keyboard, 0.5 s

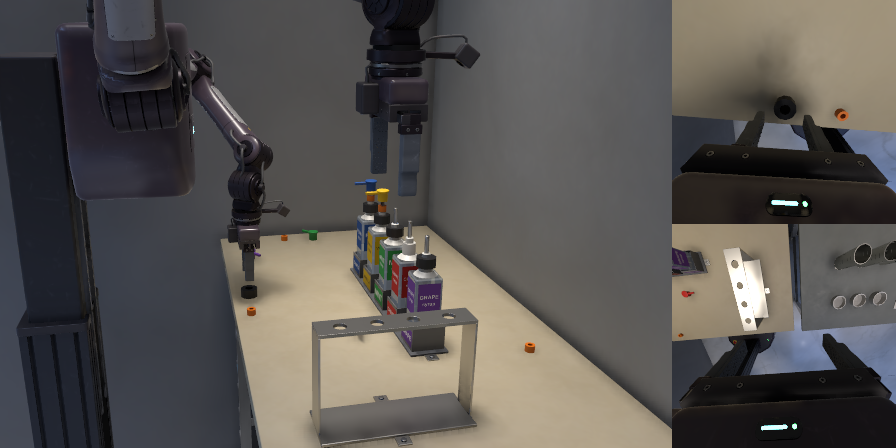R 71 184 809, 0 100 0, 22 0 -98, 110. L -205 571 1470, -1 100 0, 22 1 -97, 55. Base. Camera 634, 0 29 96, 100 -1 0

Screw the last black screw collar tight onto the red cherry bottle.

L> a1 f8
